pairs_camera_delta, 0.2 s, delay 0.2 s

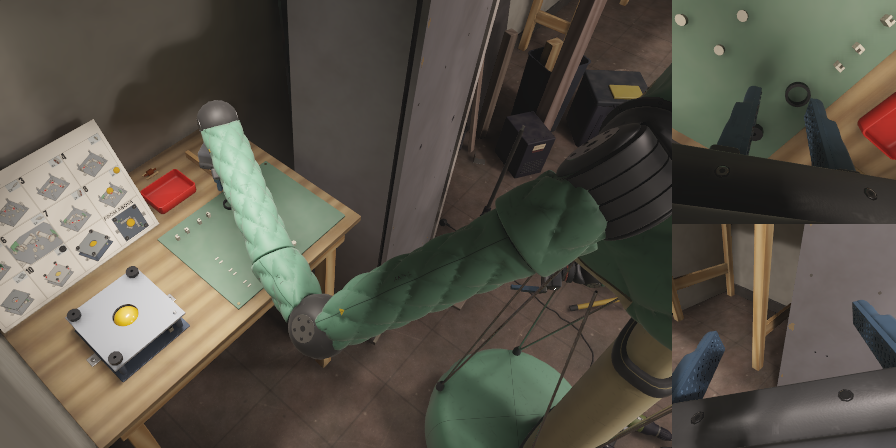R 513 122 1576, -98 -6 20, 12 -94 32, 110. L -259 -91 1349, -2 63 78, -98 -18 12, 38. Base. Camera 1983, 3 -63 -78

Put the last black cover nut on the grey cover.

R: position x=+0 y=+0 z=+0 | L: position x=+35 y=-36 z=+89 rotation rx=+0.4 ry=-11.0 rz=-13.1 | base forward=+0 left=+0 turn_left=+0.0
